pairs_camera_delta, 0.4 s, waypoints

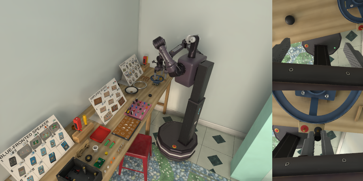R 367 -166 2093, -3 83 56, 26 -54 80, 13. L 255 -172 1913, -3 82 57, 71 -38 59, 110. Base. Camera 1964, 3 -82 -57

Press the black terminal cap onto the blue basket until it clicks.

R: position x=+0 y=+12 z=+10 rotation rx=+0.3 ry=+0.1 rz=-0.3 grip=-13 | L: position x=+0 y=+0 z=+0 | base forward=+0 left=+0 turn_left=+0.0
